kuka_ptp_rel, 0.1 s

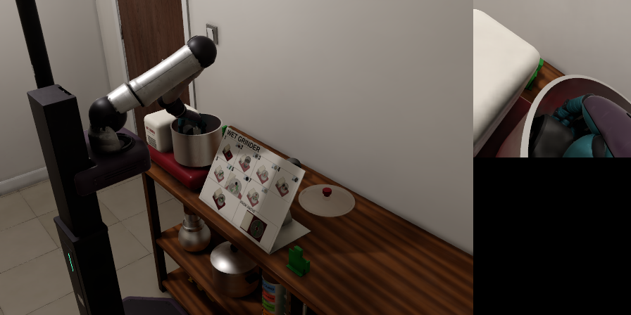R joints 18 63 55 119 52 -53 -57, 479 200 167, 0 10 -99, 100 0 0, 71, tips 15 5 124, 20 91 125, 4 91 126, -12 86 122, -28 88 109. Torso joints 836. Base. Camera -466 -1304 1054, 54 68 -50, 77 -63 -3

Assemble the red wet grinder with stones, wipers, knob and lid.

PTP_REL {A1 -0.23, A2 0.40, A3 -0.38, A4 -0.22, A5 -0.49, A6 -0.01, A7 0.31}
GRIP(55.5)
